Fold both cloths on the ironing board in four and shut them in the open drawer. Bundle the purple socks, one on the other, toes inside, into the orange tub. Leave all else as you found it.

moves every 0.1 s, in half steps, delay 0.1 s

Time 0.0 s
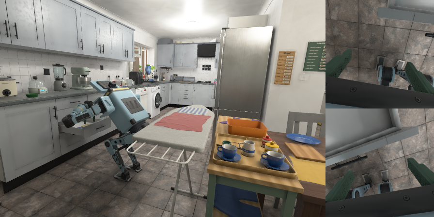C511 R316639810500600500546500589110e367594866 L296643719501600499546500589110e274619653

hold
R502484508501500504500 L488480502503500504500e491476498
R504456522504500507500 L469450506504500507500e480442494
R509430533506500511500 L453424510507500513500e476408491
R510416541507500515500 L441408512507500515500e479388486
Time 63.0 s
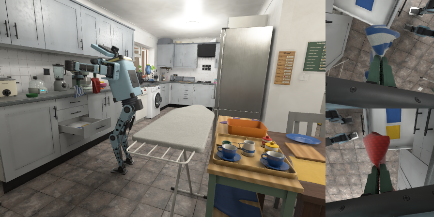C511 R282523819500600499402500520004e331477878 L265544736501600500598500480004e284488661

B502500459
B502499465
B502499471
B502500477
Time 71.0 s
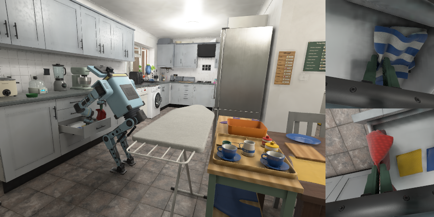C511 R289632839499600500464500407004e345571892 L264682769486592464467462414020e271599717

hold
L500500500500500500500
hold
hold
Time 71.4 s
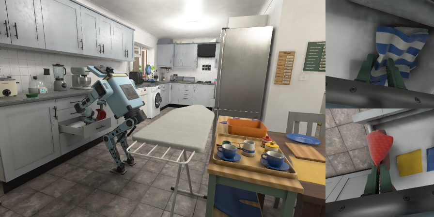C511 R289632839499600500464500407004e345571892 L264682769486592464467461414028e271599719

hold
L500498500
R502502498502498498500 L502494502502502500500
R497522484504498497500 L508486517521502492500
R490544469505500497500 L513470532540500484500
R486556462507500496500 L508436521540498484500
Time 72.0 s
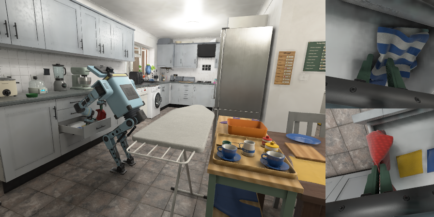C511 R289635836501600501464502407004e341574889 L265680772489596474465472411028e269598713

R484558460508500498500 L504406501532492487472
R483554459508500498500 L499398476523474493500
R485552456509500496500 L497404454516454497500e485464415
R483550455511500496500 L496418442510440498500
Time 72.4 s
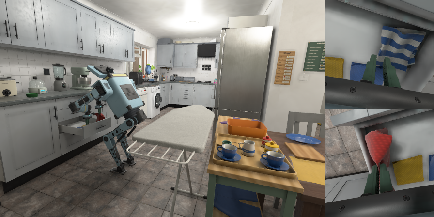C511 R286646829503600507464507407004e335579882 L266663771497600494472494404008e266593699

R483550455511500496500 L497430437505436497500
R483548455511500496500 L497440435502434498500
R482548453511500496500 L497450437502434500500
R482548453512500498500 L500462439502434500500
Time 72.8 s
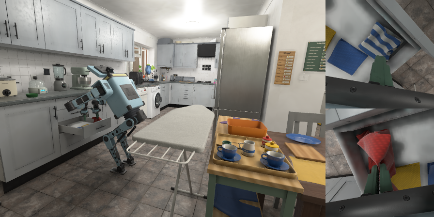C511 R282657819507599515464516408004e326585869 L265647758500600499518499402000e266588682

R483548455512500498500 L500472439502434500500
R483548455511498496500 L501482443500434500500
R483548455511498496500 L501490445500436498500
R483548455511500496500 L503496444500436498500
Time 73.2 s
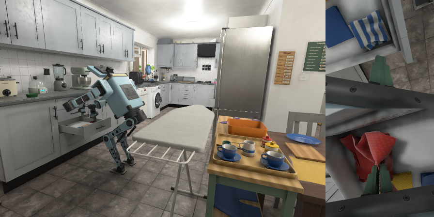C511 R278668809510597524465526410004e319591852 L265640745499600500563500423000e270585669

R484546454511500496500 L503496446500434500500e524482448
R485538458510500498500 L503496453500434500500e521480455
R486530464508500498500 L506498458500436500500
R487526466507500496500 L508500468500436500500
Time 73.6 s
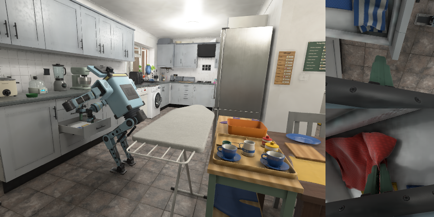C511 R274677799513594532466534412004e316595833 L266639734500600500593500462000e275582658

R487520468508498498524 L511500475500434500500
R492510479506498499500 L513502483502434500500
R497504495502500500500 L514504491502434500500
R498500500 L515504495500436500500
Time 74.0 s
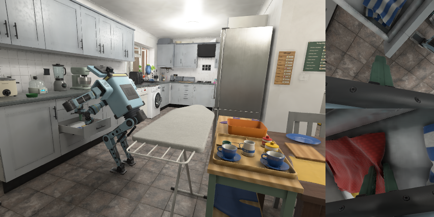C511 R272682793515592537467539414023e315596818 L268639728500600500599500511000e280581652

R498496498496500503500 L515504495500436500500
R492486481479500508500 L515504495500434500500
R487472468460500516500 L517504492500434500500e509502492
R491438477460502516500 L517504494502436500500e509500492
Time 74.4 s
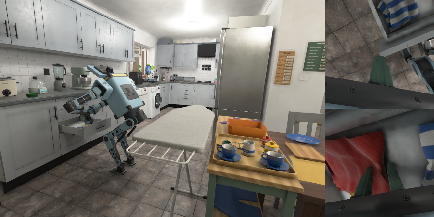C511 R271681791512594530466533412028e315596822 L271640727500600500582501557000e282583651

R499408494470506512540 L515504495502438500500
R509394506477522509540e505468595 L511504494500446500500
R519392514483540508540 L509504496500456500500
R527400523491554504540 L508502498500474500500
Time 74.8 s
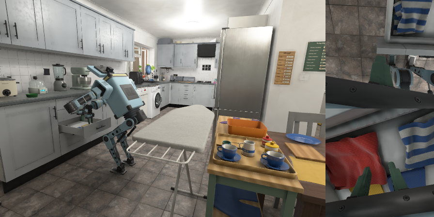C511 R271663788502600506457507410044e316592844 L275640725499600500549501587000e284583649

R531410530496562501540
R530418537498566500538
R528426545498566500500
R525436554500566500500
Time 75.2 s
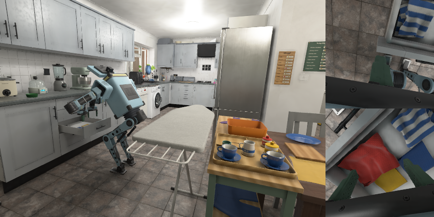C511 R277643795500600501423500437101e320588858 L276641725499600500538501592000e285584649

R525442560500566498500
R521446565500564498500e526474556
R520448567502564498500e525458560
R520450567502564498500e529452559
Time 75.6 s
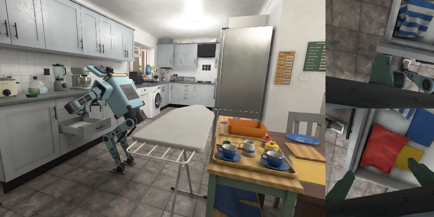C511 R282629807500600500402500481110e326585870 L276641725500600500538501592000e285584649

R520450567500562500500e532452557
R518456558500554500500e530464547
R516466546500544498500
R508480527500526498500
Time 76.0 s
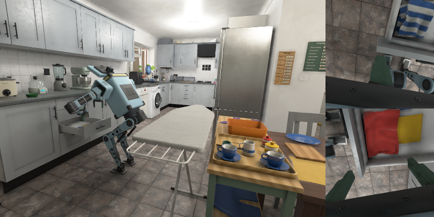C511 R286618822500600500404500527110e333576882 L276641725500600500538501592000e285584649

hold
R500500500
hold
R500498500 L503500504
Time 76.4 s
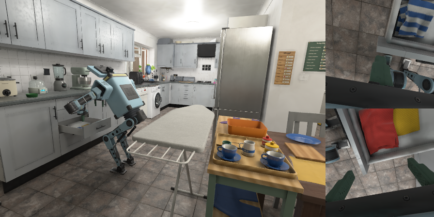C511 R287616825500600500407500538110e335575884 L276641725499600499538501592000e285584649

R504470509e500466512 L523506524502498502500
R508438519e502438522 L548512547503498504500
R510412529e508418527 L569516568504498507500
R513398532500500500500e514408528 L577522578504498509500
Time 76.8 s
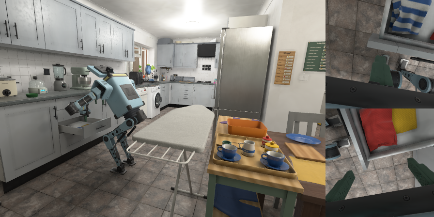C511 R288607828500600500407500537110e335568886 L282642732497600501538500593000e284589653

R513390534e519400525 L568546572508498517500
R513394534e524404519 L549570557511498522500
R512408528e523420512 L519582535511498526500
R509426523e522436508 L493582518512500528500
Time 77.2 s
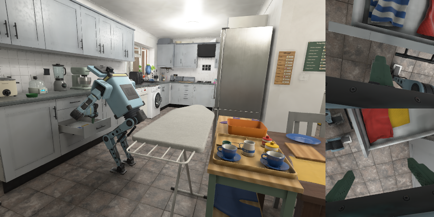C511 R291583835500600500407500538110e339547892 L295654746484598507536500593000e288606667

R505458513e515460505 L476558511509500525500
R501486506 L467528511508500519500
L464510512507500513500
R500500500 L462502512504500511500e492492502
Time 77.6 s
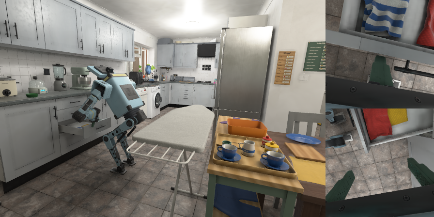C511 R292576837500600500407500538110e342538893 L290665749468594513536500593000e293610667

L460500514504500511500e489492506
L458500515504500511500e489494506
L441500520505500515500e487496509
L420500529508500519500e484496513
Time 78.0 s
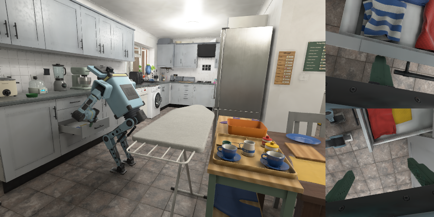C511 R292576837500600500407500538110e342538893 L282665752460590516536499593000e291609668

L405500536509500523500e482496520
L401500537509500525500e482498524
L402500539509500523500e483500526
L404498538509500523500e483500528
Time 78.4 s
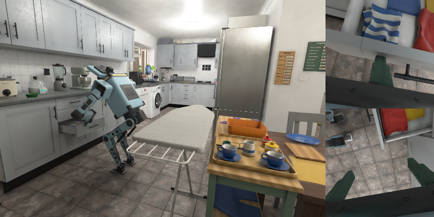C511 R292576837500600500407500538110e342538893 L262665760446581521536500593000e287608672

L404498538509500523500e484500530
L404498538509500523500e484502532
L404498538509500523500e485502536
L406498538509500523500e488502539
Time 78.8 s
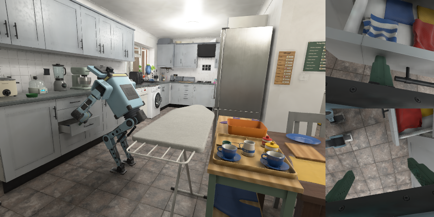C511 R292576837500600500407500538110e342538893 L241665768433569526536500593000e284608679

L406498538509500523500e488504543
L407498535508500521500e489504547
L407498535508500521500e490504551
L408498537509500523500e491504557
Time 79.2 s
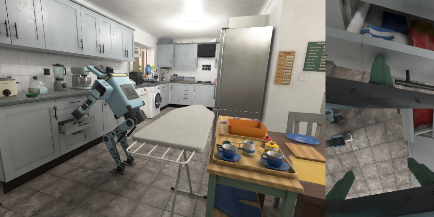C511 R292576837500600500407500538110e342538893 L220665776422555530536500593000e281609688

L415498534508500521500e492504559
L430498529508500517500e495502556
L459500517
hold
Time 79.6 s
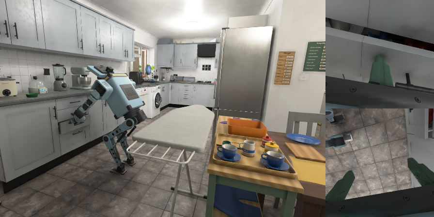C511 R292576837500600500407500538110e342538893 L202665783415541533536500593000e279610701

L502502498500500500500
hold
L502502500
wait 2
L498500500
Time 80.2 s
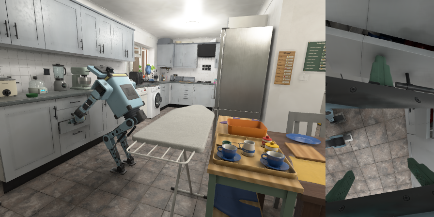C511 R292576837500600500407500538110e342538893 L202665783415541533536500593000e279610702

L492500502
L489500504
L489500504
L489500504
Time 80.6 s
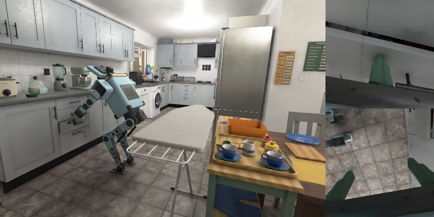C511 R292576837500600500407500538110e342538893 L201665783415541533536500593000e279610703

L487500505
L487500505
L489500504
L489500504
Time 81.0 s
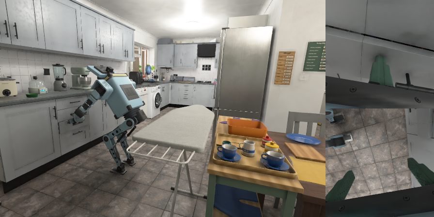C511 R292576837500600500407500538110e342538893 L198665784415541533536500593000e279609706

L489500504
L489500504
L491502504
L491500504
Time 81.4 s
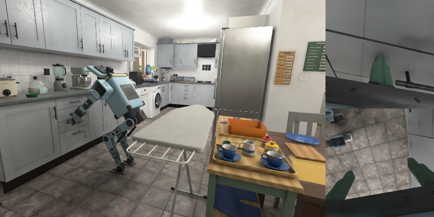C511 R292576837500600500407500538110e342538893 L196665785415541533536500593000e278609708

L489500504
L489500504
L487500505
L483500506
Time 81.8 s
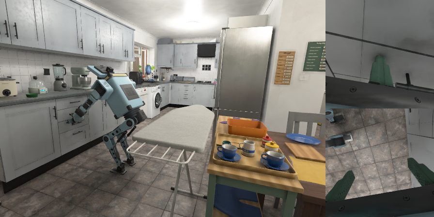C511 R292576837500600500407500538110e342538893 L195665786415541533536500593000e278608710

L498502500
hold
hold
L498500500
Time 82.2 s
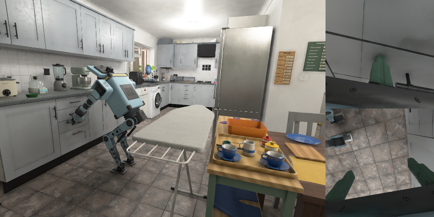C511 R292576837500600500407500538110e342538893 L195665786415541533536500593000e278609709

hold
hold
L532490487
L568480474
L592474461498502498500e514508409
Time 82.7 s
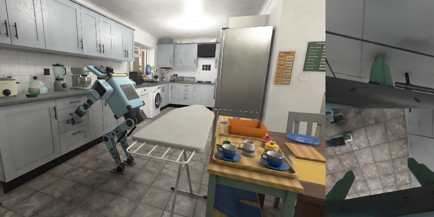C511 R292576838500600500407500538110e342538893 L197664785415541533536499593000e278609707

L600462459496506499540e511498406
L599446463487516495540e499478404
L589430467478526490540e482454410
L574414475467538488540e461424420
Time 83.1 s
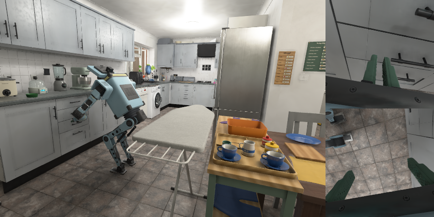C511 R292576837500600500407500538110e342538893 L220654776419546537544505590028e279605682

L563406479460546486540e450404435
L556400482458550482540e447394452
L554400483457550480540e450390465
L551400481455552481532
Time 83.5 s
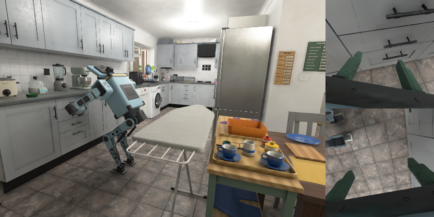C511 R292576837500600500407500538110e342538893 L232636772437563545569519570078e271590672

L551400479455552481500
L551398479455552481500
L550398477455552481500
L550396477457552480500
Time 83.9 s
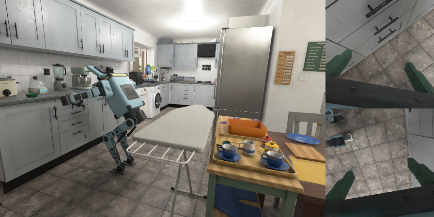C511 R292576837500600500407500538110e342538893 L242614768464584540592524532110e263568670

L550396475457552480500
L550394473456552483500e477422548
L548396474456550483500e480424551
L542408477462542483500e486436550
